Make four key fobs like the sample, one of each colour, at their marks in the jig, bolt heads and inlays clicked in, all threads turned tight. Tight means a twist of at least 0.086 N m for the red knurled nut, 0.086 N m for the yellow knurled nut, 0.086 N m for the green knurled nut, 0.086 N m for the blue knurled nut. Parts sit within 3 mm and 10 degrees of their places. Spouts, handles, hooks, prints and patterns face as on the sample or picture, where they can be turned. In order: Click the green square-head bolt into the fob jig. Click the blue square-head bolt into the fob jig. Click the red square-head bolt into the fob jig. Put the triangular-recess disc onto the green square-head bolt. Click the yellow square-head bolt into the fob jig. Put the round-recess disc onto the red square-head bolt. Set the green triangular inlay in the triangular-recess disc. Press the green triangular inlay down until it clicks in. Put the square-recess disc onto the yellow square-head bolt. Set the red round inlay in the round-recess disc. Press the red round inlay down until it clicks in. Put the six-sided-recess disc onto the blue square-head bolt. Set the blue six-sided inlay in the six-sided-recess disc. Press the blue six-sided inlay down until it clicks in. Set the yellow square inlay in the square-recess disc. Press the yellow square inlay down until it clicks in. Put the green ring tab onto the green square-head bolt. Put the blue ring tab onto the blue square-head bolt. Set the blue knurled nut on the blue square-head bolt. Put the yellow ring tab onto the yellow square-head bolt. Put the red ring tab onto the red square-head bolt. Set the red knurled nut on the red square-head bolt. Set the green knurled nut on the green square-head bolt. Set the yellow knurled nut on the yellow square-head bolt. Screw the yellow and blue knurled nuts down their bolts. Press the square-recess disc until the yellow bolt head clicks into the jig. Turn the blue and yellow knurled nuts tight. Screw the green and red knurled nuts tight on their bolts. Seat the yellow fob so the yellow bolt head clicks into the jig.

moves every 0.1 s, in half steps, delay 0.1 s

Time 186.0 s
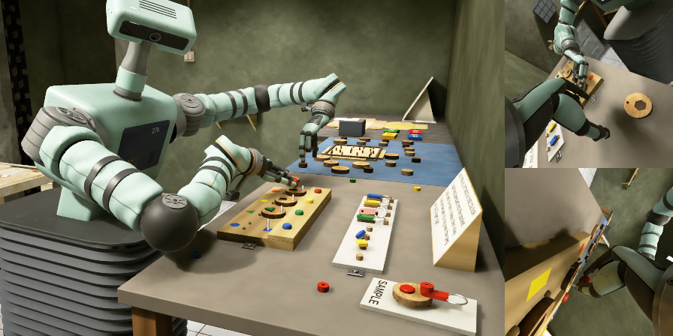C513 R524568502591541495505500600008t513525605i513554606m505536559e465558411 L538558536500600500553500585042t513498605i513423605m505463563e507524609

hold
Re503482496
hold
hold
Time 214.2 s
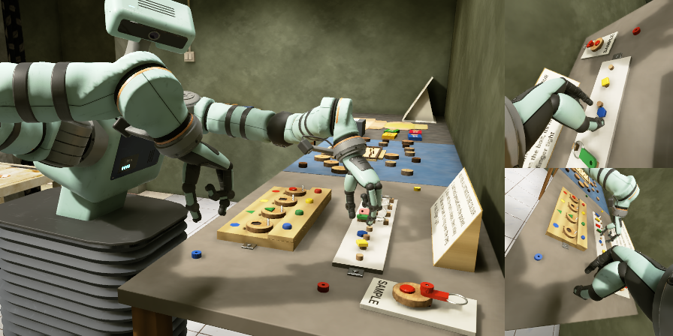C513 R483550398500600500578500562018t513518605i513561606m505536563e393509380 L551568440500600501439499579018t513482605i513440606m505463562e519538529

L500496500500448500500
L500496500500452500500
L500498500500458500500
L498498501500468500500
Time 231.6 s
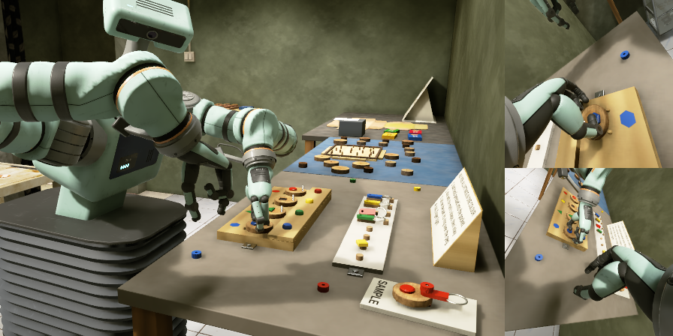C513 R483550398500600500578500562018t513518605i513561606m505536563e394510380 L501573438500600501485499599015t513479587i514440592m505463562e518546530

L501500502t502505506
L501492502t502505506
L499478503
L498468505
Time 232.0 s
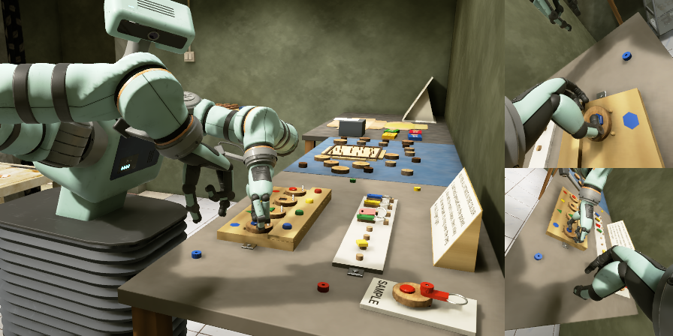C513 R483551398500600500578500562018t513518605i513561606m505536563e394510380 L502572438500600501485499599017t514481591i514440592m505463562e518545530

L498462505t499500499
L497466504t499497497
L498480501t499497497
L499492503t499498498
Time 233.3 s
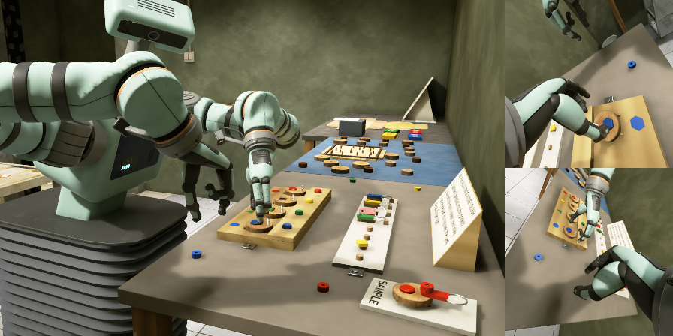C513 R483550398500600500578500562018t513518605i513561606m505536563e393509380 L502564438500600500485500599056t515500604i516417605m504444598e519540530

Lt498504499m501484500
hold
Li500499500
R502496504t500501500i500498500 L499494503t500498501i500506501m500504500
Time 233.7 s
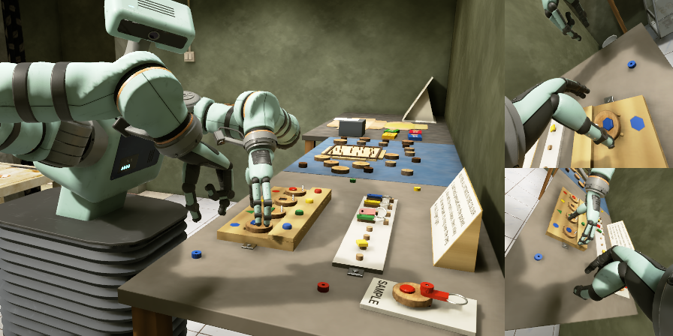C513 R483550398500600500578500562018t513518605i513561606m505536563e393509380 L502564438500600500485500599081t513510603i520412604m505411605e519540530

R513490509500502500500 L506480508500502500500t500492501i500513501m500510500
R529486515498506501500 L517468516500504500500t500488501i500514501m500512500
R552488524498512501500 L538470533500508500500t500489501i500512500m500512500
R569492533500516500500e572512492 L559478549500512500500t500491500i500512500m500512500
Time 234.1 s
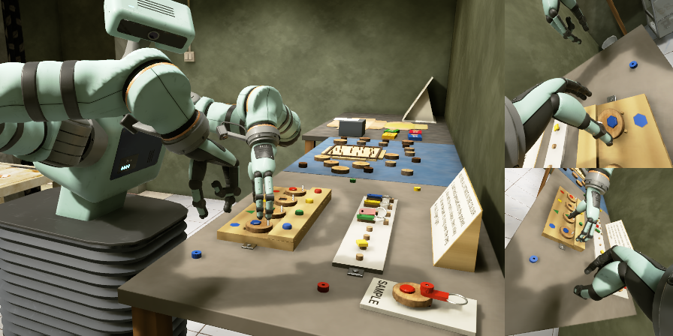C513 R488549400500600500580501559016t513519605i513559606m505536563e400511379 L505560440500600500487500599067t513503604i520425605m505421605e521538533

R583494538500520500500e583506497 L574486562500514500500t500495499i500511500m500512500
R588494540500522500500e590506503 L579492566500516500500t500497498i500512500m500512500
R589496541499522498500e595510507 L580496568500518500500t500492499i500505500m500512500
R589496541499524498500 L581498567500518500500t500489500i500505500m500505500
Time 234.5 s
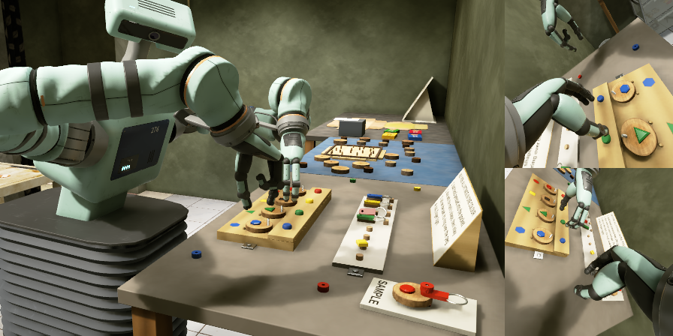C513 R504548406499600500587501549016t513519605i513559606m505536563e414512378 L519558452500600500497500600047t513495605i520437606m505434605e524539543

R589496541499524498500 L581496567500516500500t500488500m500504500e502516541
R589498541499522498500 L580498568500516500500t500499500
R590500539499522498500 L580498568502516499500t500499500i500503500m500503500
R588504540499524498500 L581498567502516499500t500497500i500501500m500501500
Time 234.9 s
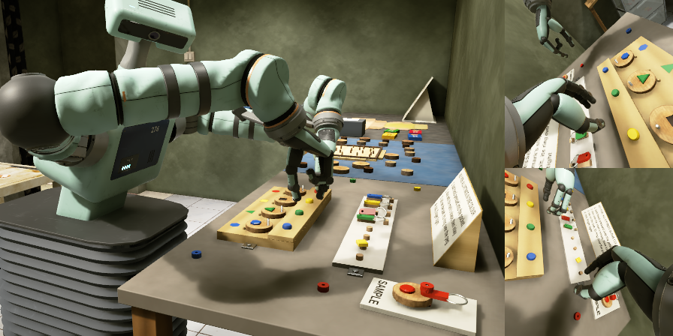C513 R527549416498600500595502531016t513519605i513559606m505536563e439513385 L540558468500600500512500599031t513485605i520442606m505441605e525542556

R583522538498524496500 L581496567500518500500t500495500
R574540533498522496500 L580496568500518500500t500497500
R551554522499520498500 L579500566501516497500t500497499i500501499m500501499
R526562512501518497500 L577504563501516497500t500498500i500499500m500499500
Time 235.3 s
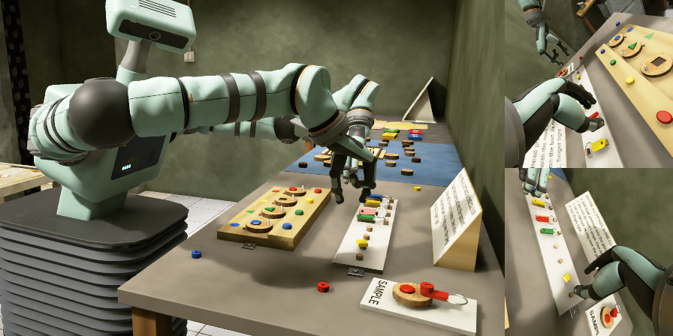C513 R544555423499600500599501515016t513519605i513559606m505536563e453516393 L558558483499600500525501597026t513482605i520443606m505442605e525540558

R509552505501514497500 L566514555502514499500i500499500m500499500
R501536502499510498500 L552524544502512499500m500499500
R498518501 L531530527501510497500
L511530513501506497500
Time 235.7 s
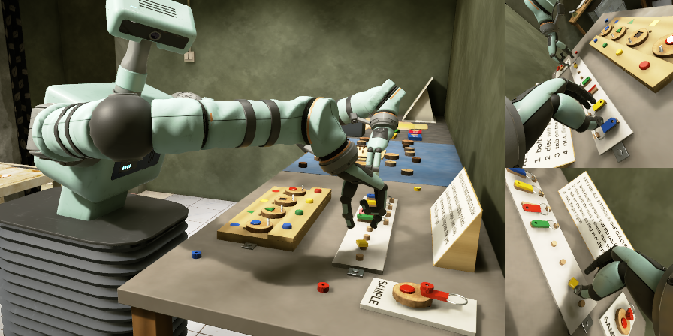C513 R547565424499600501600500505016t513519605i513559606m505536563e455519394 L571562493499600499534501594025t513480605i520442605m505442605e525537555

L500518504
L496504502502500499500
hold
hold
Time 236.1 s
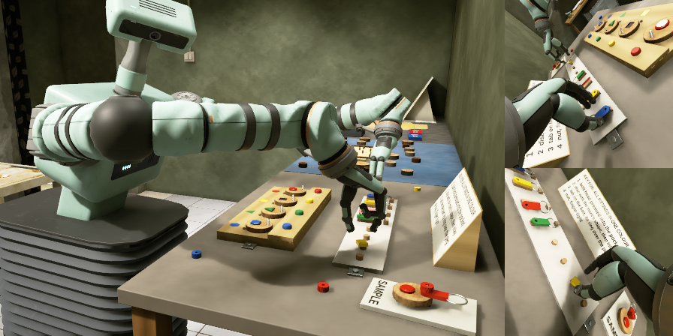C513 R547566424500600500600500505016t513519605i513559606m505536563e455519394 L573567495500600500537500593025t513480605i520442605m505442605e525538554

hold
hold
L494496501
L493496499
hold
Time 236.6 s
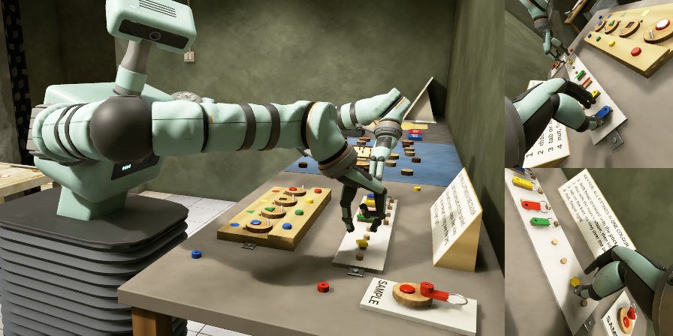C513 R547566424500600500600500505016t513519605i513559606m505536563e454519394 L573567494500600500537500593025t513480605i520442605m505442605e525538554

hold
hold
R498504501
R499512503
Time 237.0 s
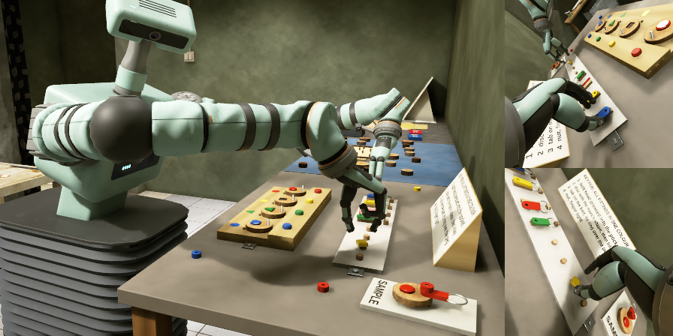C513 R547567424500600500600500505016t513519605i513559606m505536563e455520394 L573567494500600500537500593025t513480605i520442605m505442605e525539554

R497518504e506510504
R496520502e506508504
R498516501
R498512501
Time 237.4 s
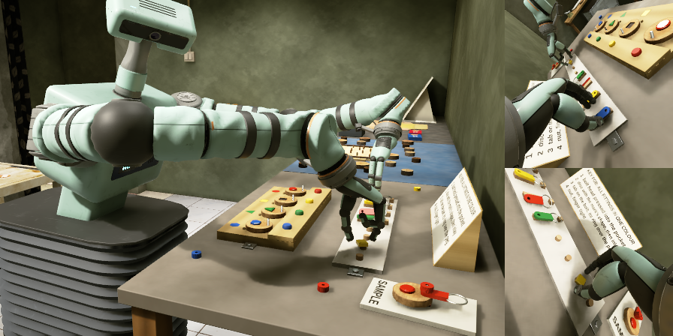C513 R547571424500600500600500505016t513519605i513559606m505536563e455521394 L573567494500600500537500593025t513480605i520442605m505442605e525539554

hold
hold
hold
Rt500505500i500493500
hold
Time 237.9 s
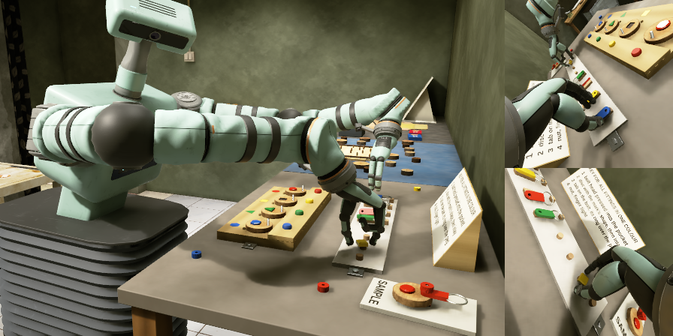C513 R547572424500600500600500505016t513519605i513559606m505536563e455521394 L573567494500600500537500593025t513480605i520442605m505442605e525539554

Rt499505500i500492500
Rt500505500i501492500
Rt500505500i501492500
Rt500503499i501495498
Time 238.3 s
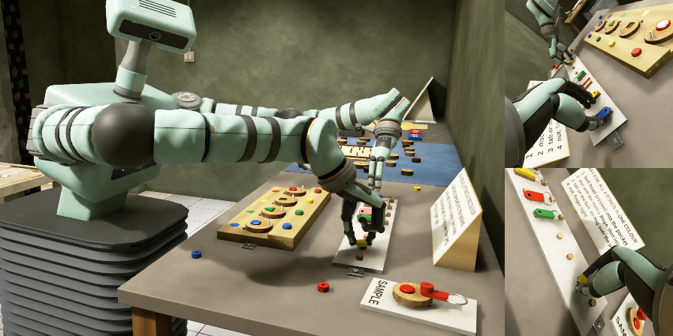C513 R547572424500600500600500505007t513524605i513551607m505536563e455521394 L573567494500600500537500593025t513480605i520442605m505442605e525539554

R496498502501500502500i501495498m500500498
hold
R498498501m500500498
Rm500500498 L496496502
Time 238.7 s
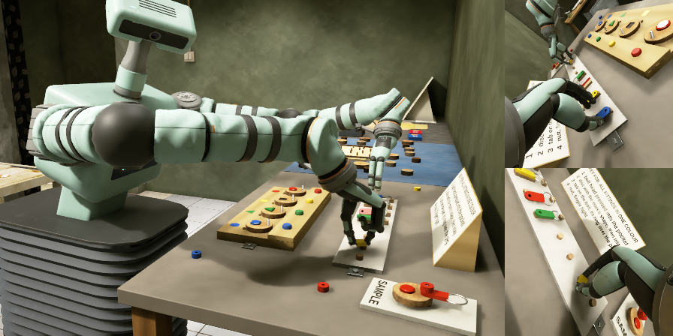C513 R547572424499600501600501505007t513524605i513550606m505536561e455521394 L573567494500600500537500593025t513480605i520442605m505442605e525539554

hold
hold
R496478502500494500500
R493456508500488500500
R484442530499478498500
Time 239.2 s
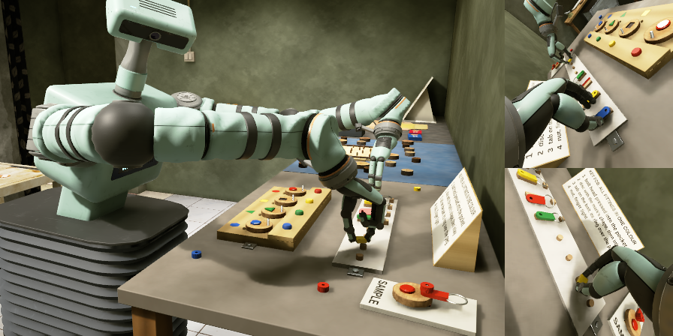C513 R547569424499600501600501508007t513524605i513550606m506536559e455521394 L573567494500600500537500593025t513480605i520442605m505442605e525539554

R471442554499468498500
R459458576500460500500
R453478592501456502500
R450492598501454502500
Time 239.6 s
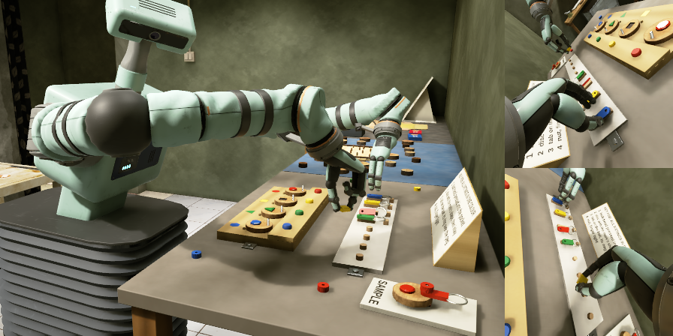C513 R539559440500600500593501537007t513524605i513550606m506536559e454517394 L573566494500600500537500593025t513480605i520442605m505442605e525539554

R449498600500454500500
R449498600502456499500t501504499i500497499m500500499
R447498601503454501500e523506520
R447498601501454502500
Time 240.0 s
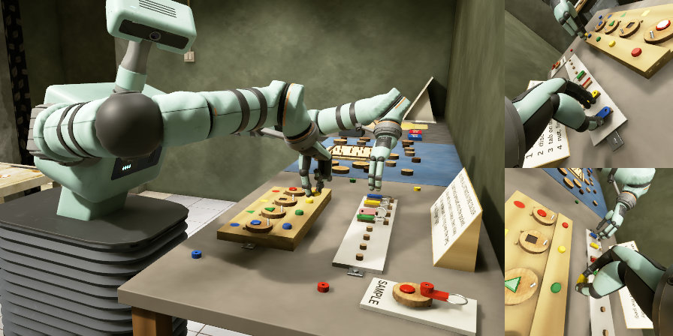C513 R529559459500600500578500563007t513524605i513550606m506536559e456518395 L573567494500600500537500593025t513480605i520442605m505442605e525539554

R448502599501456502500
R455514586503460501500
R462526569502464499500
R476532543500474500500
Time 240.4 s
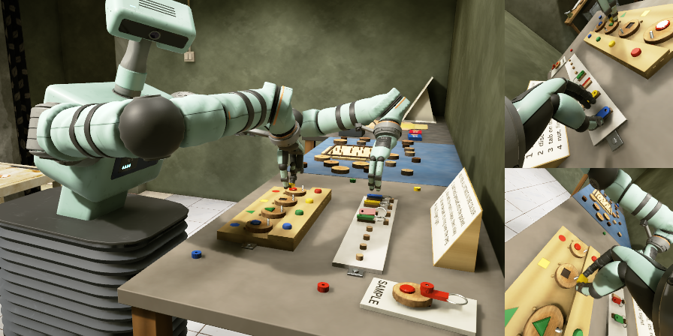C513 R519562479500600500554500584007t513524604i513550606m506536559e462520401 L573567494500600500537500593025t513480605i520442605m505442605e525538554

R487530520500482500500
R495516507
R496502502
R497498499
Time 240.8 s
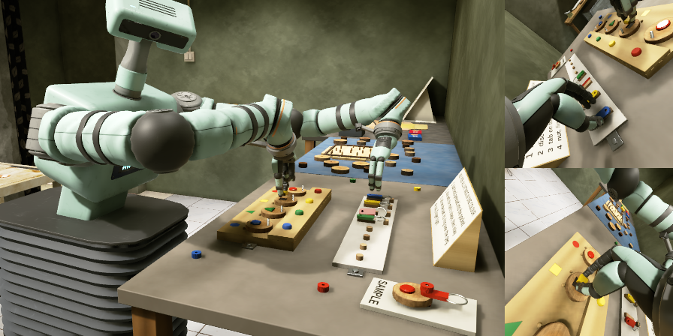C513 R517567483500600500544500590007t513524604i513550606m506536559e465525403 L573567494500600500537500593025t513480605i520442605m505442605e525538554

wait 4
R497498499
hold
R497496499
hold
hold
R497498499500494500500
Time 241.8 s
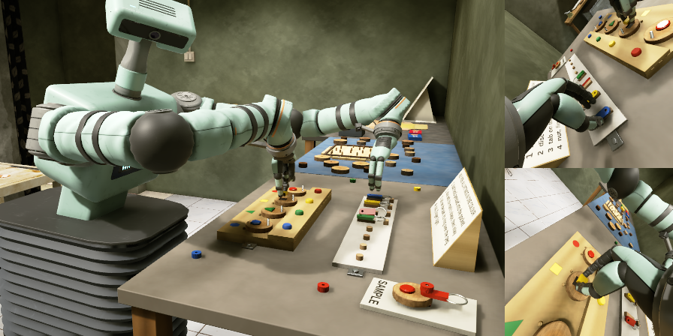C513 R517567483500600500544500590007t513524604i513550606m506536559e465525403 L573567494500600500537500593025t513480605i520442605m505442605e525538554

R497500499501490502500
R497502499
R498502501500498500500
R498504501
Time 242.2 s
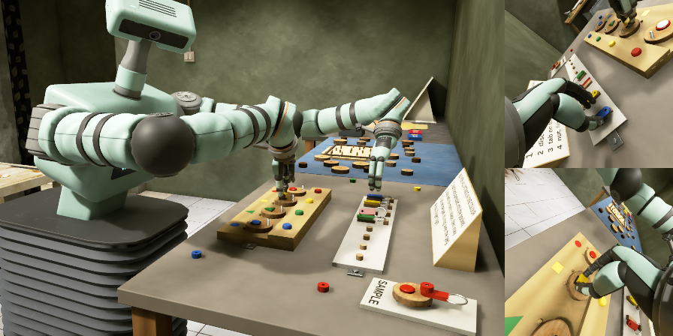C513 R517568483499600500540500592007t513524604i513550606m506536559e465526403 L573567494500600500537500593025t513480605i520442605m505442605e525538554

R496504500
R496502500
hold
hold
Rt500502500i500498500
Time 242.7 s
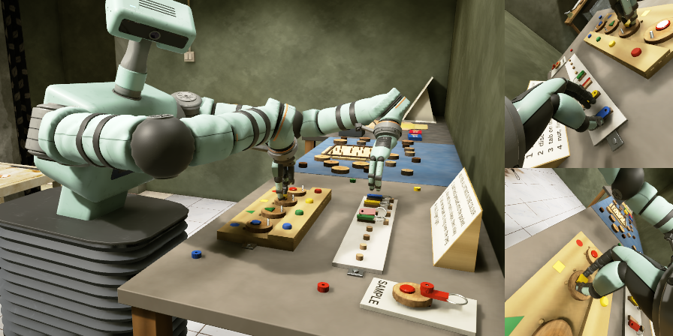C513 R517569483499600500540500592007t513524604i513550606m506536559e465527403 L573567494500600500537500593025t513480605i520442605m505442605e525538554

Rt500501500i500501500
Rt500499500
Rt500498500i500502500
Rt500498500i499503500
Rt500497500i499504500
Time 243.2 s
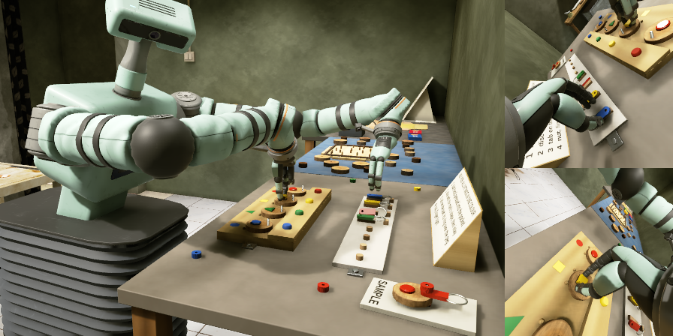C513 R517569483499600500540500592009t513522605i513551606m506536559e465527403 L573567494500600500537500593025t513480605i520442605m505442605e525538554

Rt500494500i499511500m500500502
Rt500497500i500511499
Rt500499500i500510499
Rt500502500m500500502
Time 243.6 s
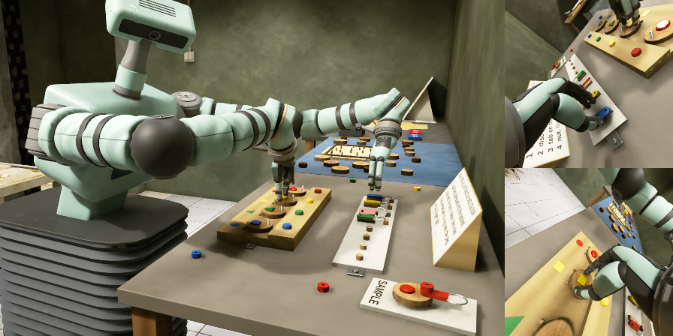C513 R517569483499600500540500592018t513518605i513560605m506536560e465527403 L573567494500600500537500593025t513480605i520442605m505442605e525538554

R498492501i500499500
R498484501i500496501
R501480506
R508482516i500497500
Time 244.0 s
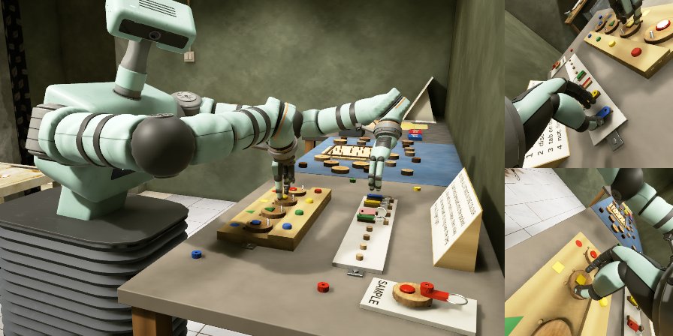C513 R517568483499600500540500592016t513519605i513561606m506536562e465526404 L573566494500600500537500593025t513480605i520442605m505442605e525538554

R512488521
R509494518
R503496512
hold
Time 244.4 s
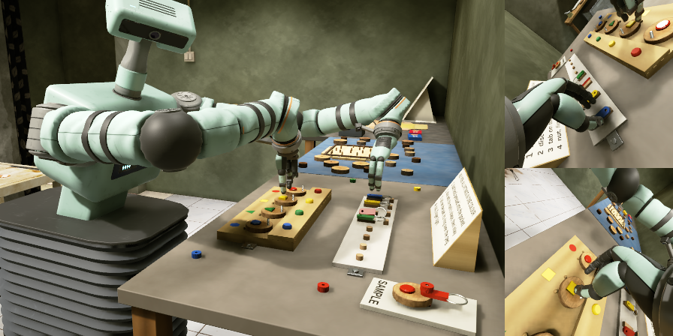C513 R519566487499600500540501592015t513520605i513559605m506536562e468525407 L573567494500600500537500593025t513480605i520442605m505442605e525538554

hold
hold
R498496501
R499498503
hold
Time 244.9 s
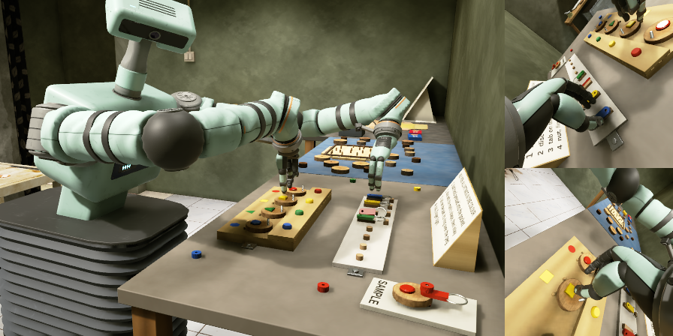C513 R520566487499600500540500592015t513520605i513559605m506536562e468525408 L573567494500600500537500593025t513480605i520442605m505442605e525538554

R498500501
R498502501
R498504501
R497504499
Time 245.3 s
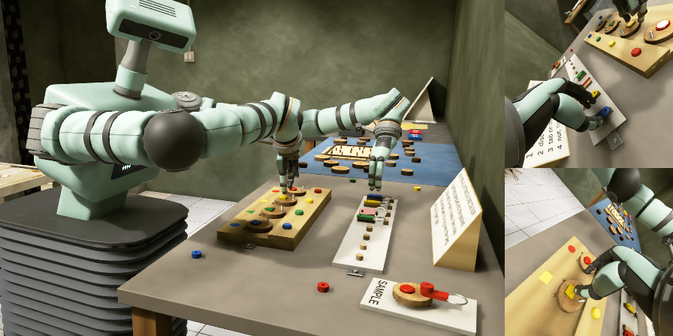C513 R520567488499600500540500592015t513520605i513559605m506536562e468525408 L573567494500600500537500593025t513480605i520442605m505442605e525538554

R497506499
R497508499
R496510502
R496512502
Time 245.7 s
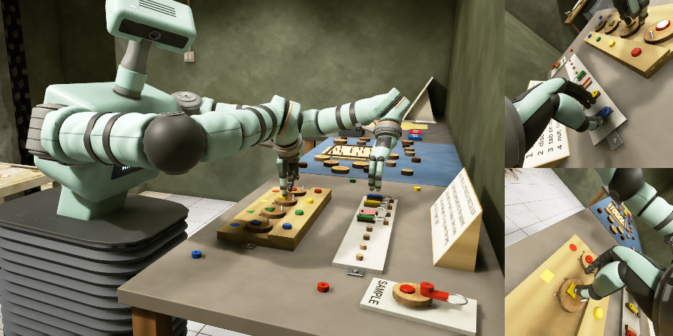C513 R520568488499600500540500592015t513520605i513559605m506536562e468526408 L573566494500600500537500593025t513480605i520442605m505442605e525538554

R497518499
R499522498t501500500
R500524500
R500524500
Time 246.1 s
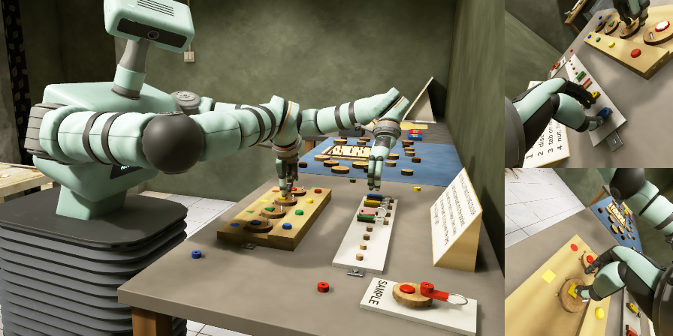C513 R519568488499600499540501592015t512520604i513559605m506536562e468527408 L573566494500600500537500593025t513480605i520442605m505442605e525538553

R500526500t502500501
hold
hold
R499518498
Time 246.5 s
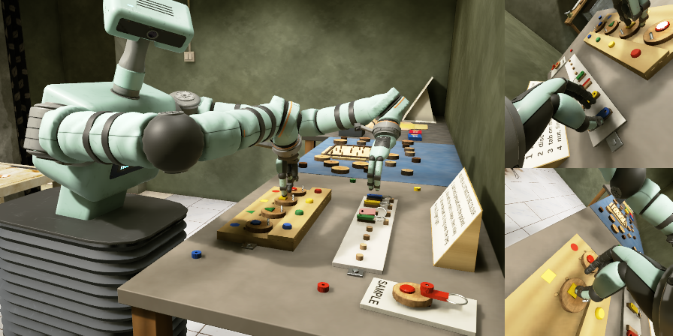C513 R520569488499600498540502592016t512519604i513559605m506536562e469527409 L573566494500600500537500593025t513480605i520442605m505442605e525538553

R499512498t502501501
R498502501t502500501
R498494501t502500501
R496480502
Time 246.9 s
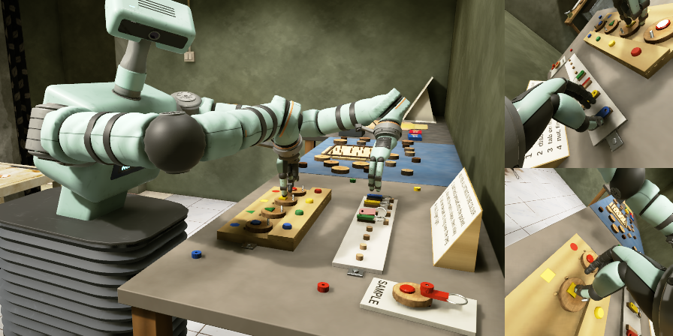C513 R520568488499600499540502592015t514520605i513559605m506536562e469526408 L573567494500600500537500593025t513480605i520442605m505442605e525538553

R496468500
R496476500t499500500
hold
hold
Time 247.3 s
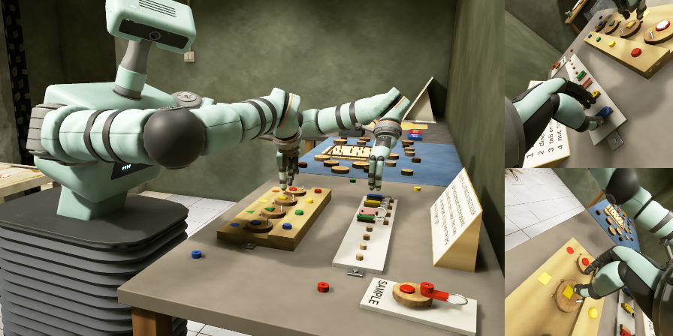C513 R520564488499600500540501592015t514520605i513559605m506536562e468524408 L573566494500600500537500593025t513480605i520442605m505442605e525538554

hold
hold
hold
Rt499497500i500505501m499500504
Rt499488501i501514502m499504519
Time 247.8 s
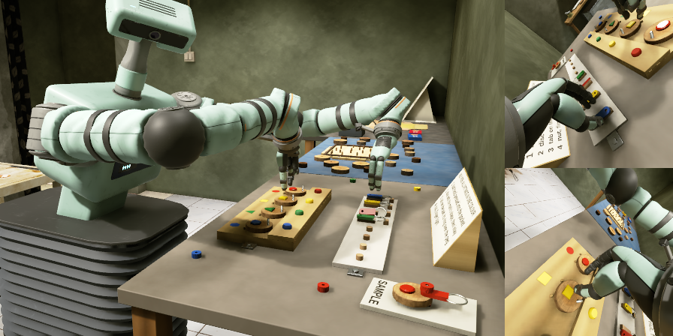C513 R520564488499600500540500592016t513519605i513560606m505536563e468524408 L573566494500600500537500593025t513480605i520442605m505442605e525538554

Rt499477500i504522500m498523536
Rt500474498i504523498m498544537
Rt500481497i505517497m500542524
Ri504509498m502531507
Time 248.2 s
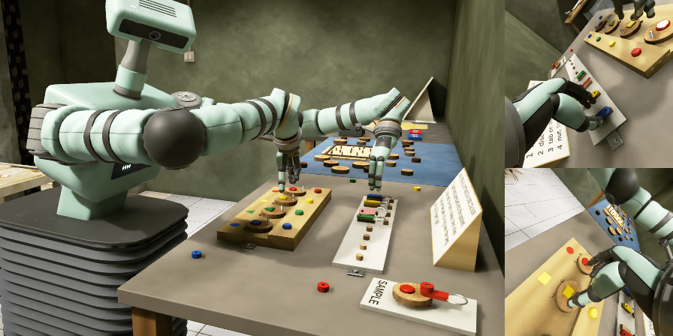C513 R520565488499600500540500592065t512496605i516584606m503565603e468524408 L573566494500600500537500593025t513480605i520442605m505442605e525538554

Ri503503499m502517500
hold
hold
hold
